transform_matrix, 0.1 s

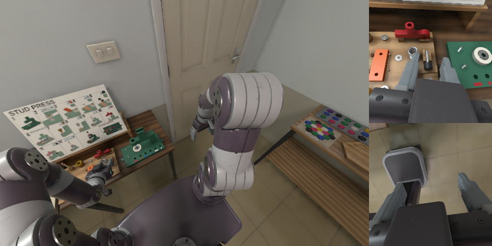R 275 -309 195, 0 0 -100, 0 -100 0, 94. L 445 191 80, 83 -15 -54, -20 -98 -3, 39. Base. Camera 6 -40 733, 54 -33 -77, -52 -86 0
right matrix: 1.000 0.000 -0.001 0.275 0.000 -1.000 0.002 -0.309 -0.001 -0.002 -1.000 0.195; gripper: 0.094
left matrix: 0.526 -0.201 0.827 0.445 -0.135 -0.979 -0.153 0.191 0.840 -0.031 -0.542 0.080; gripper: 0.039
base: 0.000 0.000 0.000

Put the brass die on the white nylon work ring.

right matrix: 1.000 0.000 -0.001 0.276 0.000 -1.000 0.001 -0.309 -0.001 -0.001 -1.000 0.195
left matrix: 0.470 -0.055 0.881 0.434 -0.047 -0.998 -0.037 0.245 0.882 -0.024 -0.471 0.073; gripper: 0.033
